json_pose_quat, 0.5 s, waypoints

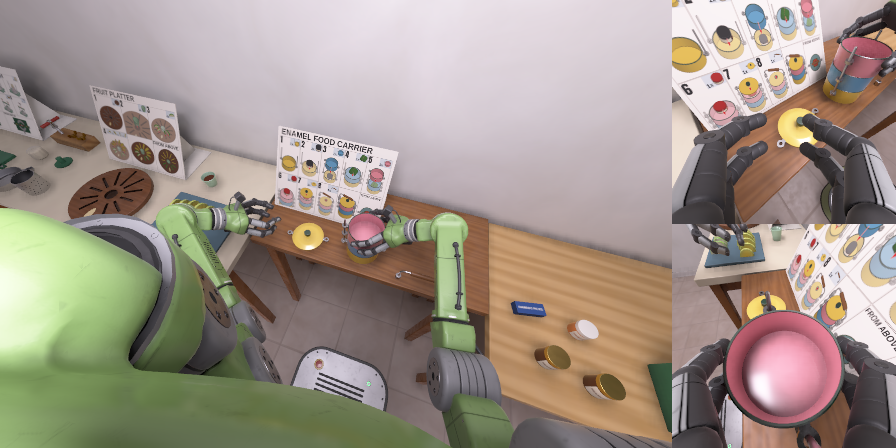R 508 57 128, 14 75 -64, 98 -18 0, 114, tips 19 -66 147, 18 64 147, -18 65 146, -18 -65 146. L 450 359 148, 63 -53 -57, -64 -77 0, 39, tips 19 27 147, 18 -27 147, -18 -27 147, -18 27 147. Base. Camera 99 24 781, 52 17 -84, 32 -95 0
{"right": {"position": [0.508, 0.057, 0.128], "rotation": [0.269, -0.697, -0.580, -0.325], "gripper": 0.114, "thumb": [0.019, -0.066, 0.147], "index": [0.018, 0.064, 0.147], "middle": [-0.018, 0.065, 0.146], "ring": [-0.018, -0.065, 0.146]}, "left": {"position": [0.450, 0.359, 0.148], "rotation": [0.158, 0.833, -0.301, 0.437], "gripper": 0.039, "thumb": [0.019, 0.027, 0.147], "index": [0.018, -0.027, 0.147], "middle": [-0.018, -0.027, 0.147], "ring": [-0.018, 0.027, 0.147]}, "base": [0.000, 0.000, 0.000]}

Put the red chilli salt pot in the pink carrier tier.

{"right": {"position": [0.508, 0.058, 0.153], "rotation": [0.271, -0.697, -0.577, -0.329], "gripper": 0.117, "thumb": [0.019, -0.067, 0.147], "index": [0.018, 0.066, 0.147], "middle": [-0.018, 0.066, 0.146], "ring": [-0.018, -0.066, 0.146]}}
